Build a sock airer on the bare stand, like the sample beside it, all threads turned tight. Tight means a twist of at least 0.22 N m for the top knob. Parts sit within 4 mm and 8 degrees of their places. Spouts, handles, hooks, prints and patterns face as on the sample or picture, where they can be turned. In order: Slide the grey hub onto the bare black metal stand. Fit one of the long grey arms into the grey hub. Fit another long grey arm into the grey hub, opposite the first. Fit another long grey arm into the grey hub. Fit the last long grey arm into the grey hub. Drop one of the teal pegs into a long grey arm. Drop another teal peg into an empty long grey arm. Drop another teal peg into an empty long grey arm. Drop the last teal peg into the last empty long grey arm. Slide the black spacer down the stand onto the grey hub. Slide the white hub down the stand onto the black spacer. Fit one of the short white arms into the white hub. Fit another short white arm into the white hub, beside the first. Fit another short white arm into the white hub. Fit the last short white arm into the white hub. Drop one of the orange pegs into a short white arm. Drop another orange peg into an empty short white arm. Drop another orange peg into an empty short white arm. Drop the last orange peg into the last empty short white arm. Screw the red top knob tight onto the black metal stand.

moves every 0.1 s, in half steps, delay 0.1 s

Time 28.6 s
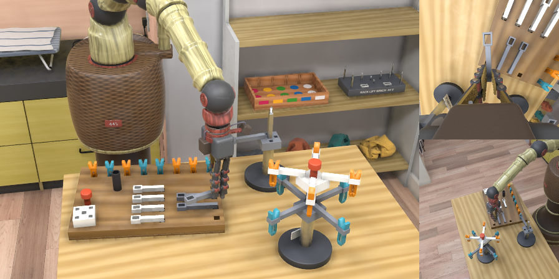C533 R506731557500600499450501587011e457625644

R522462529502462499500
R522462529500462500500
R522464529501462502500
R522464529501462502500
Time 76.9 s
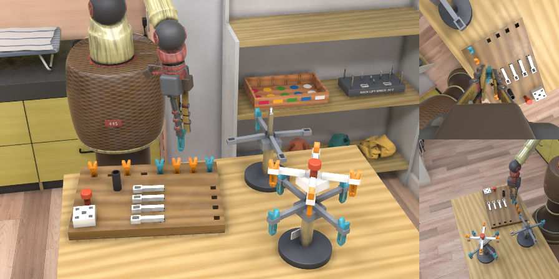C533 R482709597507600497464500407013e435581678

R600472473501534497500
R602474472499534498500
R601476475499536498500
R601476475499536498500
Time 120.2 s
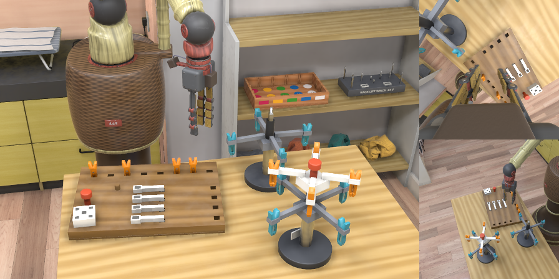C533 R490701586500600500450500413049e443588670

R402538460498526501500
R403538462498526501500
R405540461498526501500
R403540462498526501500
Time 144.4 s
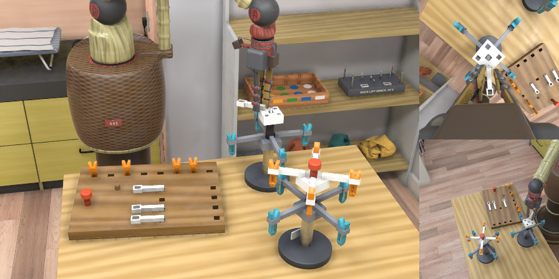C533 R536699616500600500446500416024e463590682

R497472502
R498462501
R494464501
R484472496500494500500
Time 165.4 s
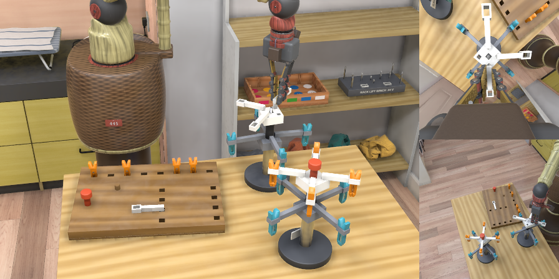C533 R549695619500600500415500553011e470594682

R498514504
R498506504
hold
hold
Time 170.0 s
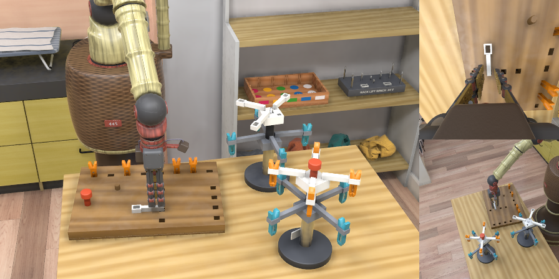C533 R463745563500600501492499600027e436614644

hold
hold
hold
hold
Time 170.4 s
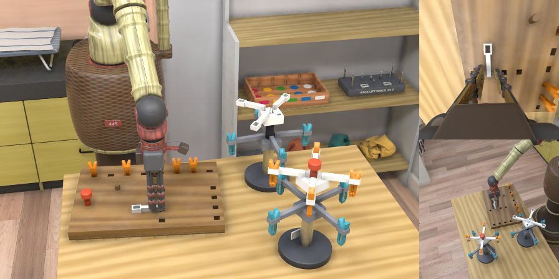C533 R463746563500600500492500600027e437615644

R498496501
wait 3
R496506500500502500500
R493518500500502500480
R494522501
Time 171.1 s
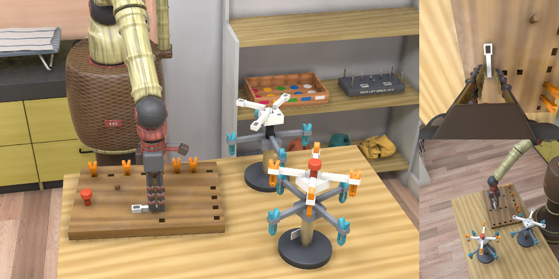C533 R463748562500600501493499600027e437616644

R498516501
R499508503
R498500504
hold
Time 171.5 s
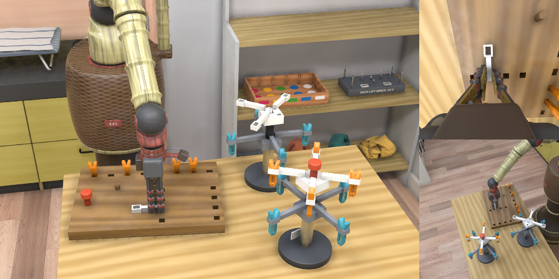C533 R463751562500600500493500600012e437618642

hold
hold
R498496501500500500495
hold
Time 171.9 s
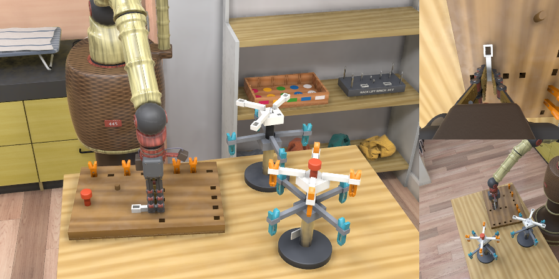C533 R463751562500600500493500600011e437618642

hold
hold
R498484504
R497470502
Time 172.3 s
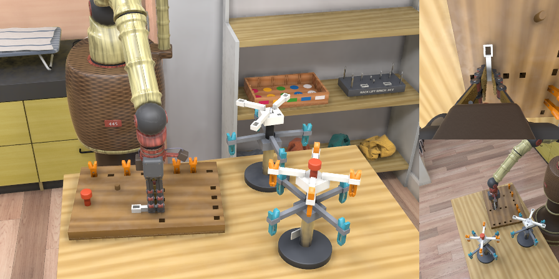C533 R463751562500600501493499600011e437618642

R498454501
R499446503
R502442503500494500500
R507444508500486500500
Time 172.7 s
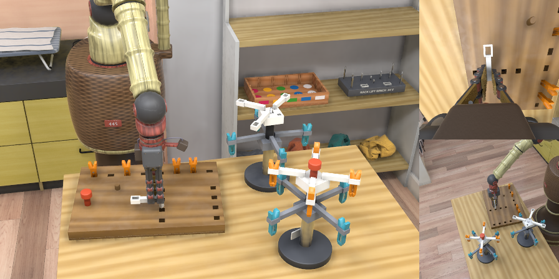C533 R463742562500600500492500600011e436613645

R521444511500476500500
R532446516500466500500
R543446521500462500500
R546448524500464500500
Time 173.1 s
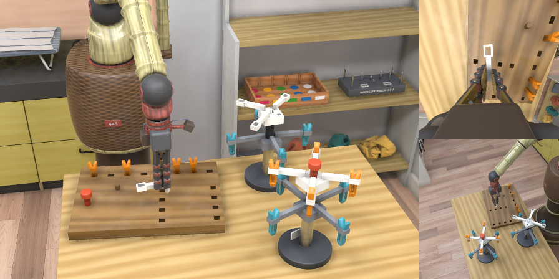C533 R468731565500600500472500596011e437607649

R550448526500464500500
R549448527502462499500
R549448524502462499500
R549450524500464500500
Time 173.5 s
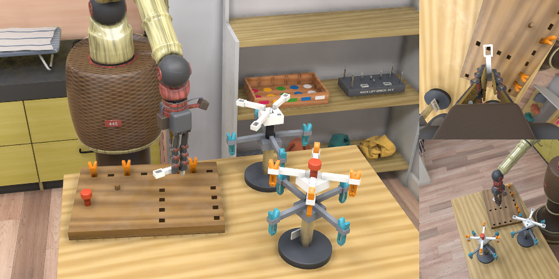C533 R479720570500600500447500585011e441601655

R550450526500464500500
R550448526500462500500
R549450524502462499500
R549452524502464499500
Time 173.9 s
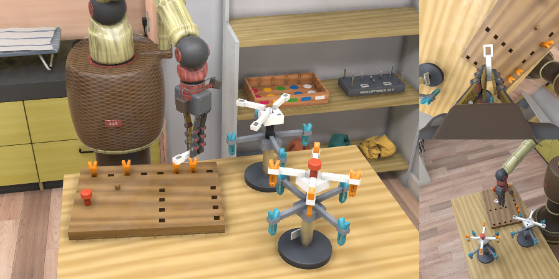C533 R491710576500600500425500566011e445597660

R549452524500464500500
R550452526500464500500
R550452526500464500500
R550454526500462500500
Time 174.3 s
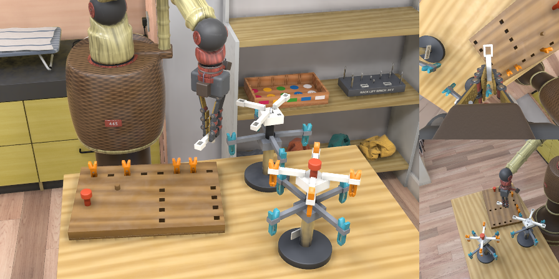C533 R502700581500600500410500544011e449594665

R549456527500462500500
R550458526502464499500
R549460524502464499500
R549462524500462500500
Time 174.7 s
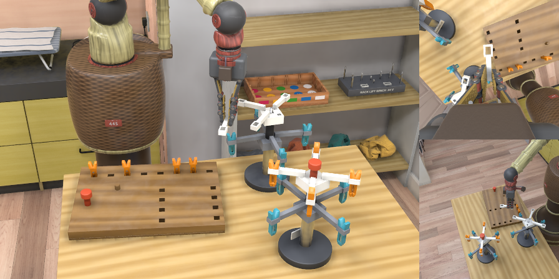C533 R513692586500600500401500517011e453592668

R550466526500462500500
R550470526500464500500
R549478527500464500500
R548482525499464498500
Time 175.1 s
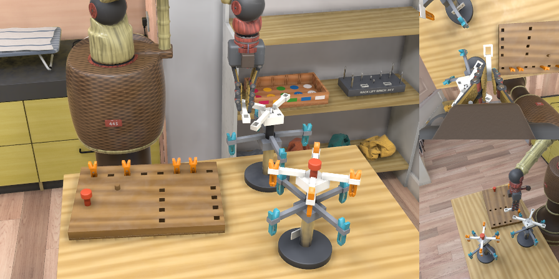C533 R524686591499600500401499489011e458593671

R550484526501462497500
R549490527502462499500
R550494526500464500500
R550498526500464500500
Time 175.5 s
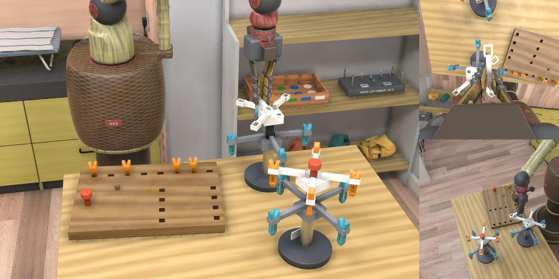C533 R536684597500600500408500462011e464595672

R549498527500462500500
R545502525499464498500
R541506522499464498500
R536512521500464500500
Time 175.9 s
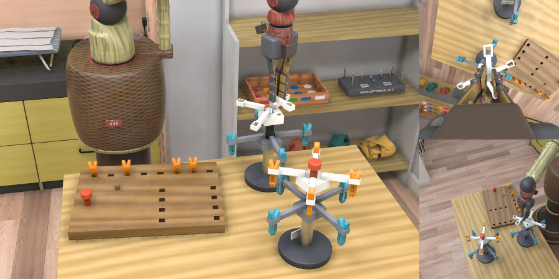C533 R546684602500600500421500438011e470598674

R528514516500462500500
R519516512500464500500
R510516508501472497500
R502516508501480497500
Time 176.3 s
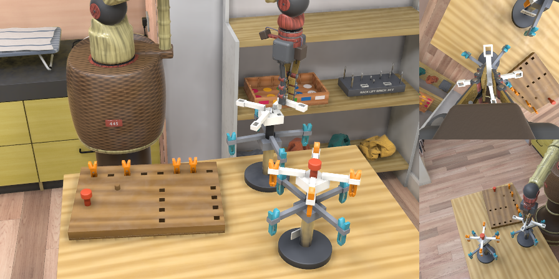C533 R553688604500600500441500419011e474602674

R499512505
R498506504
R497502502
hold
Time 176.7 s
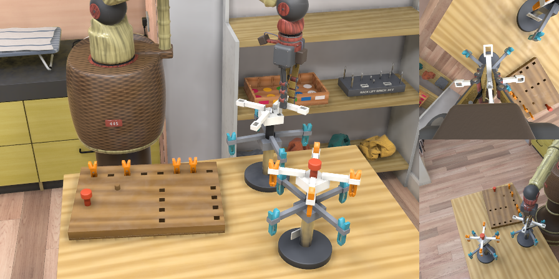C533 R553691605500600500446501416011e474603674

hold
R498496504
hold
R498496504498498501500
hold
R497496502500500500500
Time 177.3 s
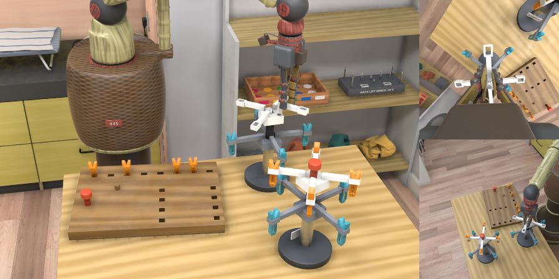C533 R553692605500600500446500416011e475603674

hold
hold
hold
R497496506500498500500
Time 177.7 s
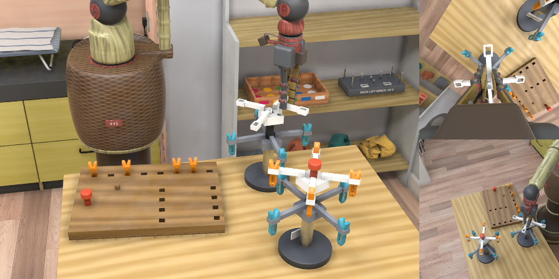C533 R553692605500600500446500416011e475603674

R496498509500494500500
R496498509
R497498506
R498502504500498500500
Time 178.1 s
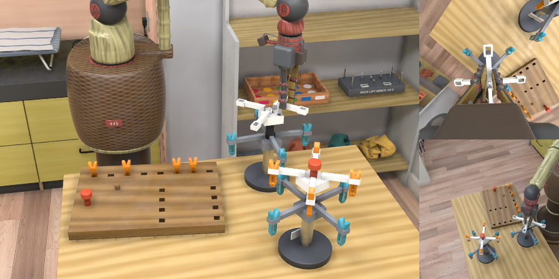C533 R553692606500600500449500414011e475602674

R497510502
R497518502
R497522502
R498520504
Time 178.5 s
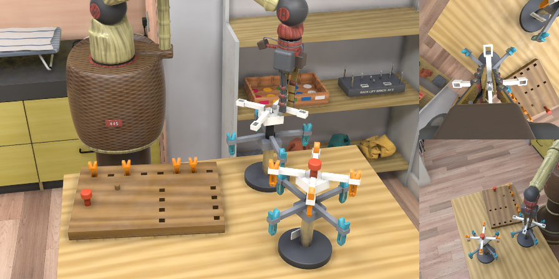C533 R553696606500600500449500414011e475603674

R498514504499500498500
R498506504
hold
hold
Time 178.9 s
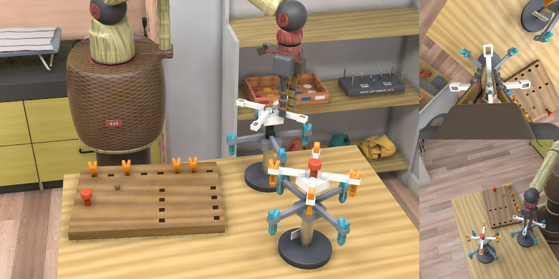C533 R553699606500600500449500414011e475604674

R497496502500500500513
hold
hold
hold
hold
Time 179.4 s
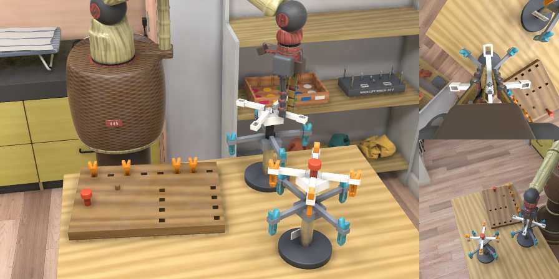C533 R553699606500600500449500414015e475604674

hold
hold
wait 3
R497484502
R497470502
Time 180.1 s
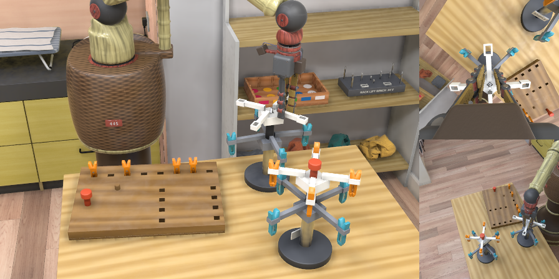C533 R553699606500600500449500414024e475604674

R497460502
R495462503500498500500
R481470504500494500500
R465478504500488500500
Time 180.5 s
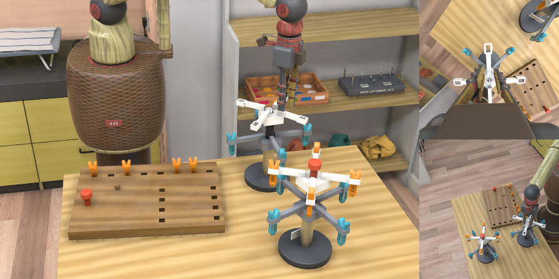C533 R552692606500600500450500413024e474602674

R439486506500482500500
R415494509500480500500
R398506509500478500500
R394516509500478500505
